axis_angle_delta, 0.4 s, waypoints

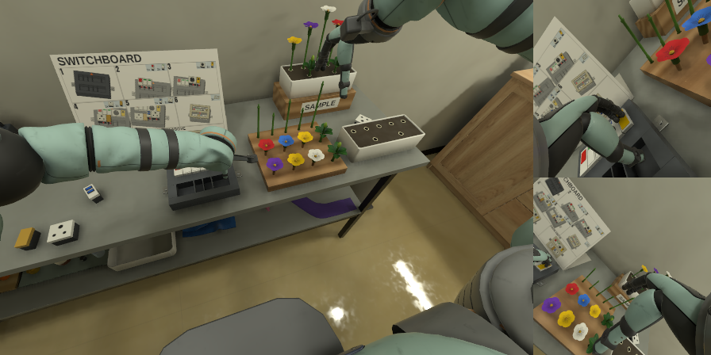R 484 -278 327, 0 0 -100, 100 0 0, 81, tips 13 -10 103, 18 89 104, 3 90 105. L 553 -47 57, 2 0 -100, -100 0 -2, 59, tips 13 -4 105, 18 -75 105, 3 -75 104. Base. Camera 134 -26 552, 56 -21 -80, -30 -95 4

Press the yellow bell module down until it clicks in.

right position: 0.2 0.0 -0.1; rotation: 0.27 0.96 0.02 0.1
left position: -0.1 0.1 -1.7; rotation: -0.01 1.00 -0.09 1.2; gripper: 5.9; thumb: 0.0 0.1 0.0; index: 0.0 0.1 0.0; middle: 0.0 0.1 0.1
base: 0.0 0.0 0.0
